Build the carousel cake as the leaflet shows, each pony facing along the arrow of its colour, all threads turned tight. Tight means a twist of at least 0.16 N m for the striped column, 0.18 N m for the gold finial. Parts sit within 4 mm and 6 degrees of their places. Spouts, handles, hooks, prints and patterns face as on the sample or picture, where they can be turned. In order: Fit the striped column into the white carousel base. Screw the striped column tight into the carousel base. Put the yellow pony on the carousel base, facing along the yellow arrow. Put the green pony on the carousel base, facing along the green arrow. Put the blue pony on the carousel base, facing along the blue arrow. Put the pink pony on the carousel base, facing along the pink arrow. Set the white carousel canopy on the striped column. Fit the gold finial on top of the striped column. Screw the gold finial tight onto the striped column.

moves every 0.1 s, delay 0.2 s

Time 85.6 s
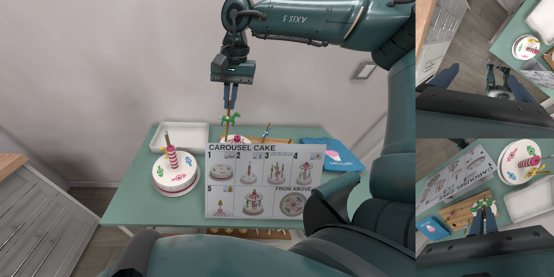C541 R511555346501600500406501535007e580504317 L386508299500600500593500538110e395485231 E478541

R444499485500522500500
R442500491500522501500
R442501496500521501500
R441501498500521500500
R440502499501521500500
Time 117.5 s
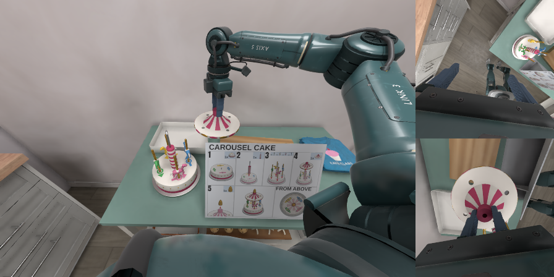C541 R504564361500600500529500404031e570515326 L386508299500600500593500538110e395485231 E478541

R453481482500503500500
R450494481500503500500
R450505481500504500500
R453511482500504501500
R459512484500503501500
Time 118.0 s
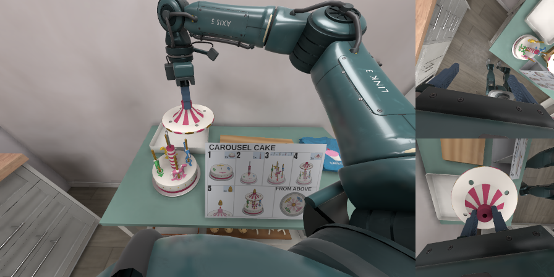C541 R478556351501600499523499403031e548509326 L386508299500600500593500538110e395485231 E478541

R471510488500502500500
R482506493
R492503497
hold
hold
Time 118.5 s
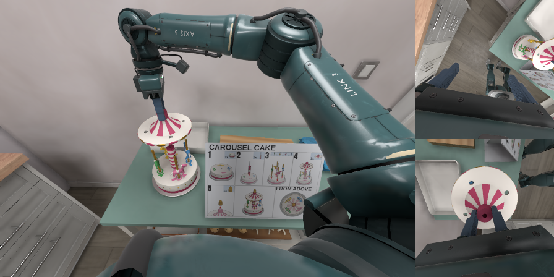C541 R464561345501600499519499402031e535511325 L386508299500600500593500538110e395485231 E478541

hold
R500501500
R500502500500501500500
R500504500
R500505501
R500507501
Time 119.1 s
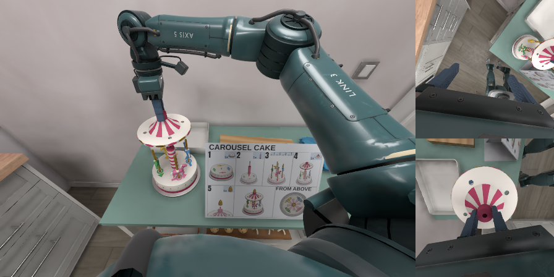C541 R464562345500600499518499402031e535512325 L386508299500600500593500538110e395485231 E478541

R500508500
R500507500
R500505500
hold
R500501500
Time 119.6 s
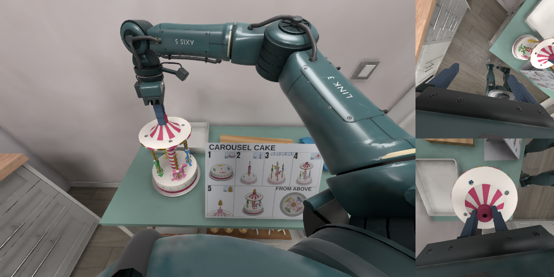C541 R464565345500600499518499402031e536513326 L386508299500600500593500538110e395485231 E478541

hold
hold
R500505500
R500511500
R500518500
R500521500e501506502
